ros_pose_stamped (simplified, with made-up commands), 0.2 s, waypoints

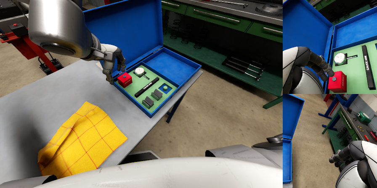R 467 -488 1217, 0 0 -100, 100 0 0, 104, tips 9 -10 133, 25 112 135, 7 113 135, -11 113 131. L 440 42 980, 0 -1 -100, -90 43 0, 58, tips 13 -14 134, 26 -87 136, 7 -88 136, -11 -44 71. Base. Head -8 54. Camera 126 -12 1270, 58 -8 -81, -14 -99 0
right_pose: {position: {x: 0.4670, y: -0.4876, z: 1.2175}, orientation: {x: -0.707, y: -0.707, z: -0.001, w: 0.002}}
right_gripper: {position: 0.1037}
right_thumb: {thumb_x: 0.0088, thumb_y: -0.0100, thumb_z: 0.1331}
right_index: {index_x: 0.0249, index_y: 0.1123, index_z: 0.1349}
right_middle: {middle_x: 0.0065, middle_y: 0.1127, middle_z: 0.1353}
right_ring: {ring_x: -0.0114, ring_y: 0.1131, ring_z: 0.1313}
left_pose: {position: {x: 0.4404, y: 0.0418, z: 0.9801}, orientation: {x: 0.535, y: -0.845, z: 0.004, w: 0.003}}
left_gripper: {position: 0.0578}
left_thumb: {thumb_x: 0.0125, thumb_y: -0.0137, thumb_z: 0.1339}
left_index: {index_x: 0.0261, index_y: -0.0875, index_z: 0.1355}
left_middle: {middle_x: 0.0065, middle_y: -0.0878, middle_z: 0.1357}
left_ring: {ring_x: -0.0106, ring_y: -0.0436, ring_z: 0.0709}
base: {forward: 0.0000, left: 0.0000, turn_left: 0.000}
head: {pan: -0.136, tilt: 0.941}

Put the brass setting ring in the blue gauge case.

right_pose: {position: {x: 0.4671, y: -0.4873, z: 1.2177}, orientation: {x: -0.707, y: -0.707, z: 0.000, w: 0.001}}
right_thumb: {thumb_x: 0.0088, thumb_y: -0.0099, thumb_z: 0.1331}
right_index: {index_x: 0.0249, index_y: 0.1122, index_z: 0.1349}
left_pose: {position: {x: 0.4464, y: 0.0929, z: 0.9985}, orientation: {x: 0.597, y: -0.803, z: -0.002, w: 0.003}}
left_gripper: {position: 0.0580}
left_thumb: {thumb_x: 0.0128, thumb_y: -0.0134, thumb_z: 0.1339}
left_index: {index_x: 0.0261, index_y: -0.0877, index_z: 0.1356}
left_middle: {middle_x: 0.0065, middle_y: -0.0879, middle_z: 0.1357}
left_ring: {ring_x: -0.0106, ring_y: -0.0436, ring_z: 0.0710}
base: {forward: -0.0001, left: -0.0002, turn_left: 0.000}
head: {pan: -0.138, tilt: 0.939}
